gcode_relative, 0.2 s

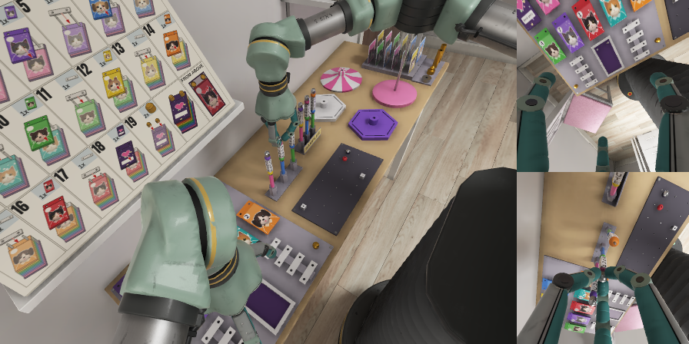R 597 -88 188, 0 0 -100, -98 19 0, 9, tips 0 -12 147, 11 6 147, -11 7 147. L 420 270 257, 0 0 -100, 0 -100 0, 142, tips 0 82 147, 71 -41 147, -71 -41 147. Camera 282 303 699, 45 -42 -79, -79 -59 -14

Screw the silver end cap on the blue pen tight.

T1 G91 G1 X-0.1 Y-0.8 Z0.7 A0.0 B0.0 C-23.0 S0.0
T1 M100 (index) 0.5 0.9 0.0
T1 M100 (middle) -0.9 -1.2 0.8
